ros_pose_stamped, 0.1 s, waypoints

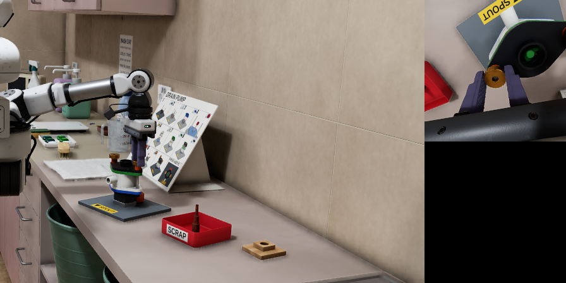R 649 162 1062, 0 0 -100, 3 100 0, 27. Base. Camera -60 -1390 1434, 51 84 -18, 86 -51 6
pose: {position: {x: 0.6491, y: 0.1620, z: 1.0618}, orientation: {x: 0.014, y: 1.000, z: -0.002, w: 0.002}}
gripper: {position: 0.0272}
base: {forward: 0.0000, left: 0.0000, turn_left: 0.000}

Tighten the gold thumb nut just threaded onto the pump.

pose: {position: {x: 0.6501, y: 0.1630, z: 1.0628}, orientation: {x: 0.153, y: 0.988, z: 0.001, w: 0.005}}
gripper: {position: 0.0362}
